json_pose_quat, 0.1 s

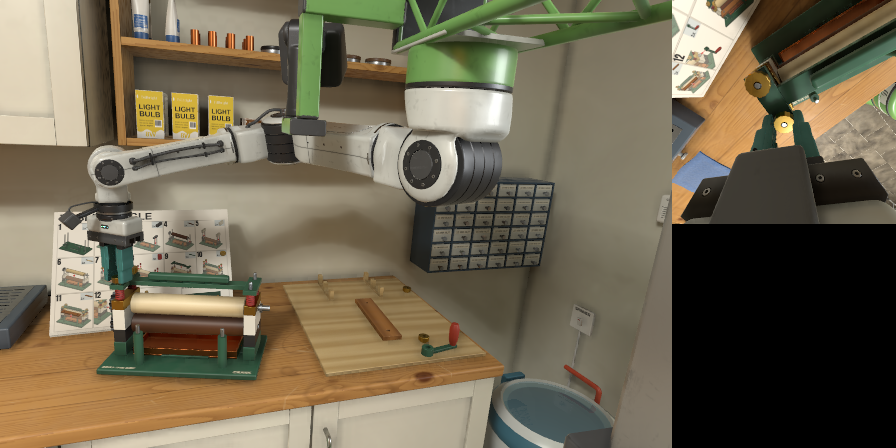R 686 520 1093, 0 0 -100, -52 -85 0, 25. Base. Camera -210 300 1423, 94 -25 -23, -24 -97 6
{"arm": {"position": [0.686, 0.520, 1.093], "rotation": [0.000, 0.962, -0.272, 0.001], "gripper": 0.025}, "base": [0.000, 0.000, 0.000]}

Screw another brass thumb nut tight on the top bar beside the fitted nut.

{"arm": {"rotation": [0.000, 0.963, -0.270, 0.001], "gripper": 0.035}}
